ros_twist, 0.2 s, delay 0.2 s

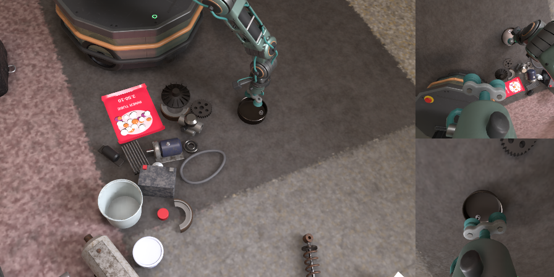R 582 -219 90, -1 0 -100, -85 52 1, 40. L 452 -79 424, 0 0 -100, 0 -100 0, 40. Camera 656 -1117 1329, -12 48 -87, 93 36 7

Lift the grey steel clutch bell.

right_twist: {linear: {x: 0.003, y: 0.001, z: 0.002}, angular: {x: 0.00, y: 0.00, z: 0.00}}
right_gripper: {position: 0.040}
left_twist: {linear: {x: 0.000, y: 0.000, z: 0.000}, angular: {x: 0.00, y: 0.00, z: 0.00}}
left_gripper: {position: 0.040}
